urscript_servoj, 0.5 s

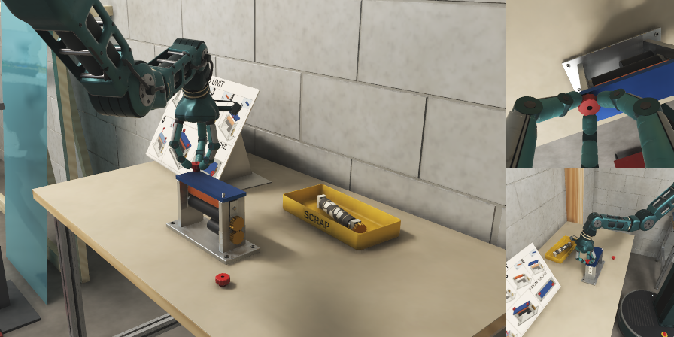R joints -17 37 64 5 -71 171, 582 164 152, -15 -7 -99, -88 -44 17, 22, tips 0 -19 151, 16 9 151, -17 10 151. Torso joints 810. Base. Camera -306 -620 552, 77 55 -33, 58 -82 0
servoj([-0.3053, 0.6501, 1.1176, 0.0869, -1.2466, 2.9777])
rq_move(218)
set_thumb([0.000, -0.019, 0.151])
set_index([0.016, 0.009, 0.151])
set_middle([-0.017, 0.010, 0.151])
set_torso([0.810])
set_base([0.000, 0.000, 0.0000])

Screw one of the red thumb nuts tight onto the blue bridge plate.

servoj([-0.2771, 0.6805, 1.0648, 0.3569, -1.3613, 2.3818])
rq_move(208)
set_thumb([0.000, -0.023, 0.151])
set_index([0.019, 0.011, 0.152])
set_middle([-0.019, 0.011, 0.152])
set_base([0.000, 0.000, -0.0004])
